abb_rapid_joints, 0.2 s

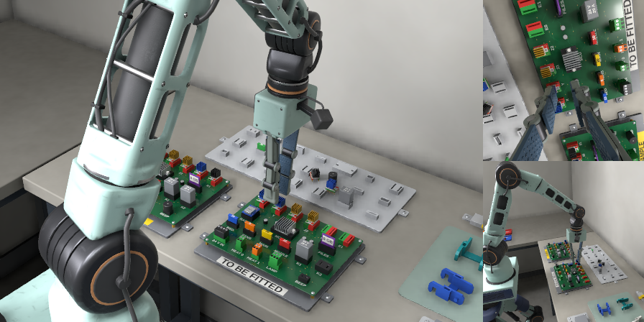R joints 14 18 22 113 -8 53 -81, 442 35 75, -5 0 -100, -100 -5 5, 24. Torso joints 313. Base. Camera -336 -493 749, 66 51 -55, 63 -78 3
MoveAbsJ [14.0,18.3,21.9,113.4,-8.1,52.6,-80.7], vmax, fine, tool0;
g_MoveTo 24.0;
Set_torso [313.0];
Set_base [0.0,0.0,0.0];

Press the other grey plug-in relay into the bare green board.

MoveAbsJ [15.4,22.2,20.8,107.8,-9.3,53.4,-83.1], vmax, fine, tool0;
Set_base [0.1,-0.2,0.0];
